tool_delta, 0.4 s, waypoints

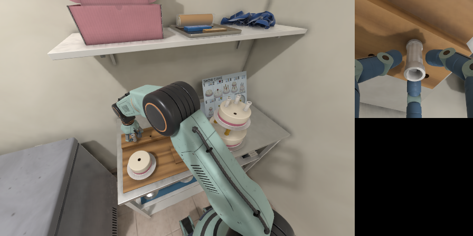R -271 594 437, -12 99 11, -95 -8 -29, 32, tips 0 -24 146, 21 12 146, -20 12 146. Base. Head -21 45. Camera 683, 0 71 71, 100 0 0

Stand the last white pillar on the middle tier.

R501499507500500500488t500506500i494497500m506497500
